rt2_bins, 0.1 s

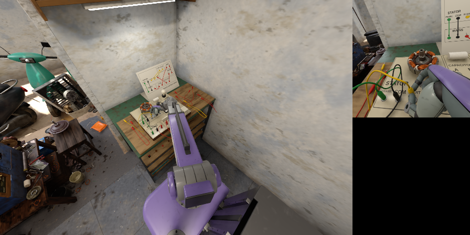R 623 -156 938, -1 70 -72, 97 -17 -18, 0, tips 16 40 103, 19 61 104, 7 33 70, -8 29 64, -17 31 56. Base. Head -42 50. Camera 13 118 1673, 48 -43 -76, -67 -74 0

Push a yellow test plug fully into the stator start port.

0 128 128 128 128 128 128 255 128 128 128 128 128 128 128 128 128 128 128 128 128 128 128 128 128 128 128 128
